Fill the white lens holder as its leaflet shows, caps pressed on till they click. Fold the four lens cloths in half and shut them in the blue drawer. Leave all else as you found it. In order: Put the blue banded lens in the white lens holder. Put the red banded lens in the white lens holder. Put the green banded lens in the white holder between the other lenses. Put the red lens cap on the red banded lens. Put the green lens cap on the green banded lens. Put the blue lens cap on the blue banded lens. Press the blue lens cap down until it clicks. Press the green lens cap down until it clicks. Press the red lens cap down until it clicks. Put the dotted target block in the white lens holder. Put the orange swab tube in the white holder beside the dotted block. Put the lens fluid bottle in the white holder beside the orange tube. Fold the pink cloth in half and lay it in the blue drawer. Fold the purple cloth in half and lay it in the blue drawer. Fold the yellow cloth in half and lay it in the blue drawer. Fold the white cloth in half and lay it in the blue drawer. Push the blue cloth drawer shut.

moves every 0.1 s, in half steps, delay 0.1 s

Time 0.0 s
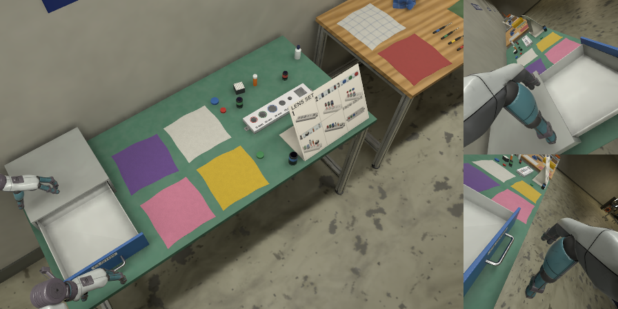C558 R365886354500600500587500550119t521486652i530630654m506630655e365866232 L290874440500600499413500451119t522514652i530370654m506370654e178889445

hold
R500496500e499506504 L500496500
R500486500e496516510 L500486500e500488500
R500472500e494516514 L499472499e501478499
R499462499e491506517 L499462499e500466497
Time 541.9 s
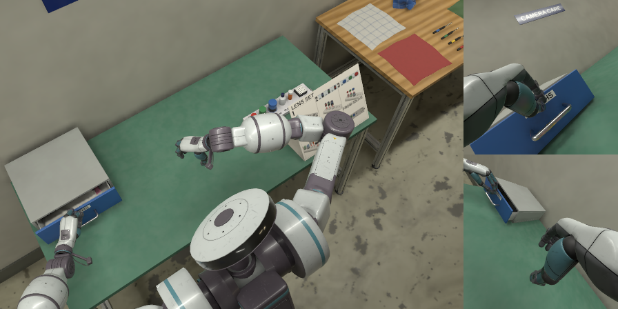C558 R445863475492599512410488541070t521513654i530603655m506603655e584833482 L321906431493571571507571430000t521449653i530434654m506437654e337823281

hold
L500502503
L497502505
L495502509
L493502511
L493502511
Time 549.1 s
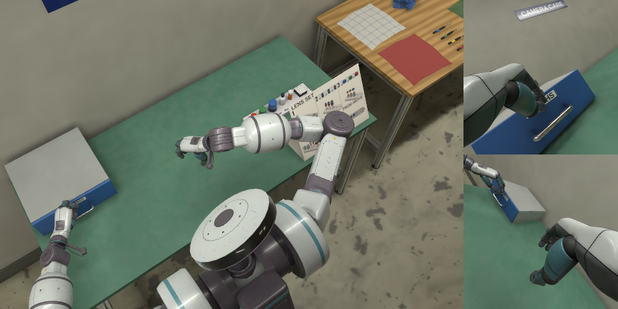C558 R445863475492599512410488541070t521513654i530603655m506603655e584833482 L315905440493571570506571430000t521449653i530434654m506438653e347861278

L500502503e506514501
hold
L505502496t500506501i500494501m500491502
L510498490t500524502i500476502m500480502
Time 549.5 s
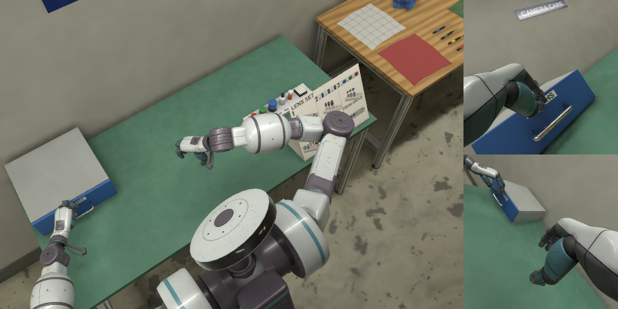C558 R445864475492599512410488541070t521513654i530603655m506603655e584833482 L315906440493571570506571429000t521448653i530434654m506437654e348864278

L518492475t501531502i501466501m500468501
L528482462500498500500t500532500i500473500m500468500
L534476450497498500500i500484498m500478499
L537470444494498499500t500511499
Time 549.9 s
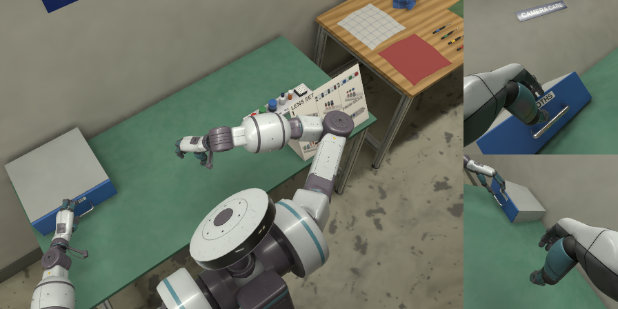C558 R444864476492599512410488541070t521513654i530603655m506603655e584833482 L318904436493571570507570429052t522477655i531403656m506407655e349862272

L537462444492500496500t500504499
L536460445490500498500
L531454446489498499500
L533454448487498497500
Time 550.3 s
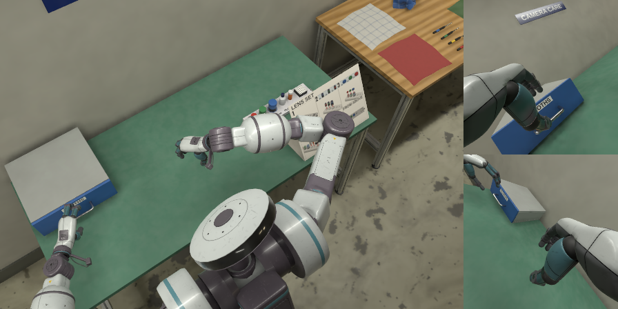C558 R444863475492599512410488541070t521513654i530603655m506603655e584833482 L326897424493575566509567426070t521487653i530397654m506397655e350849260

L528456455490498498500
L524464463490500498500
L519470466490500498500
L516464469492500499500
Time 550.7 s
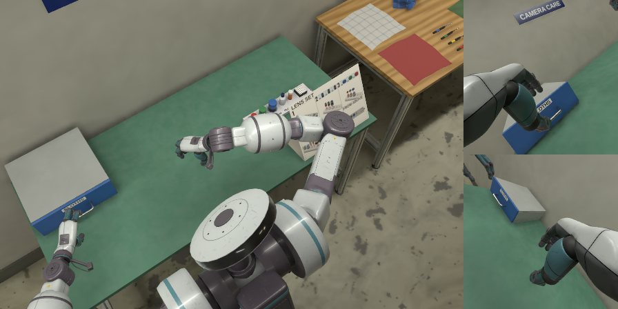C558 R445864475492599512410488541070t521513654i530603655m506603655e584833482 L332888414493580560511561421070t521487653i530397654m506396655e349831252

Re500498500 L519464469489498499500e497382497
L519454466489498499500e500364503
L521454460485496497500e508348504
L520424461484496500500
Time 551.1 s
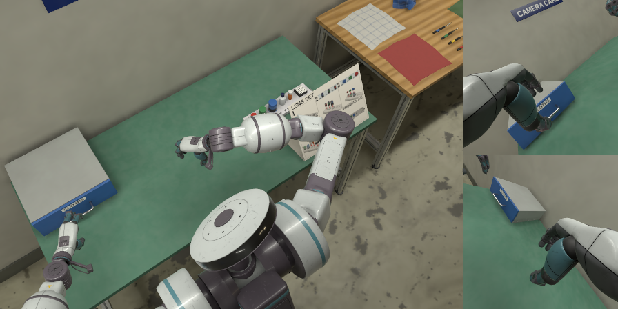C558 R445865475493599511410489541070t521513654i530603655m506603655e584833482 L336883407494584554512554417071t521488653i530397654m506396655e349811251

L523448458482498497500
L516450466485498497500
L510462477489498499500
L506478485493500498500
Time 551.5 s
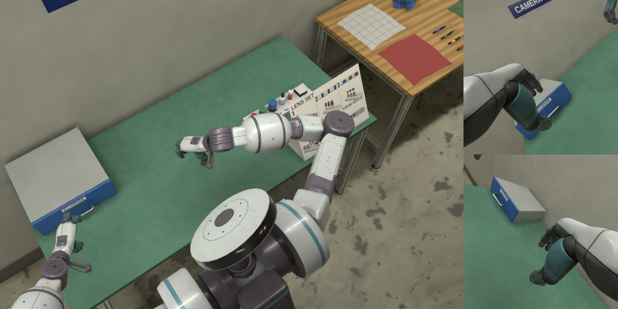C558 R445863475492599512410488541070t521513654i530603655m506603655e584833482 L340869399493589544515545412071t521488653i530397654m506396655e355781252

L502490493
hold
hold
hold
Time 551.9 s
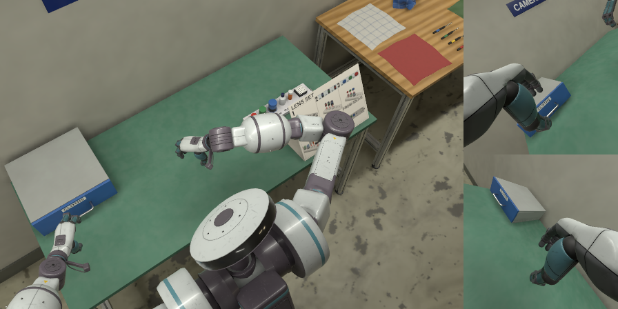C558 R444864475492599512410488541070t521513654i530603655m506603655e584833482 L340866397494591542515542411071t521488653i530397654m506396655e357774252

hold
hold
hold
hold
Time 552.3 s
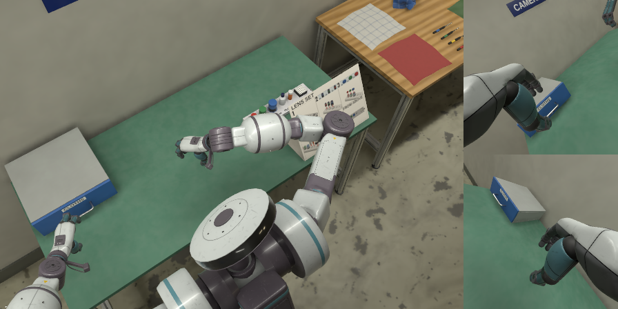C558 R444863475492599512410488541070t521513654i530603655m506603655e584833482 L340866397494591542515542411071t521488653i530397654m506396655e357774252

hold
hold
hold
hold
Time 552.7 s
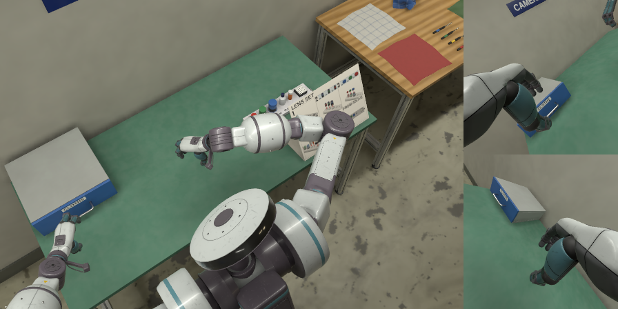C558 R444863475492599512410488541070t521513654i530603655m506603655e584833482 L340866397494591542515542411071t521488653i530397654m506396655e357774252

done
